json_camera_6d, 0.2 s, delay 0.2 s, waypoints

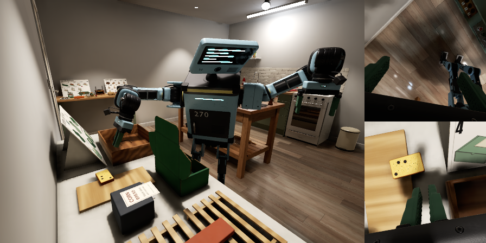R -311 105 806, -35 94 3, -61 -25 75, 12. L 546 -41 708, -1 95 30, -96 -9 27, 110. Base. Camera 488, 1 -95 -30
{"right": {"position": [-0.311, 0.105, 0.806], "rotation": [-0.710, -0.244, -0.661, -0.611, -0.253, 0.750], "gripper": 0.012}, "left": {"position": [0.546, -0.041, 0.708], "rotation": [-0.288, 0.283, -0.915, -0.958, -0.094, 0.273], "gripper": 0.110}, "base": [0.000, 0.000, 0.000]}

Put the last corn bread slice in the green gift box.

{"right": {"position": [-0.319, 0.120, 0.791], "rotation": [-0.711, -0.243, -0.660, -0.609, -0.256, 0.751], "gripper": 0.045}, "left": {"position": [0.546, -0.039, 0.708], "rotation": [-0.288, 0.286, -0.914, -0.958, -0.094, 0.272], "gripper": 0.110}, "base": [0.000, 0.000, 0.000]}
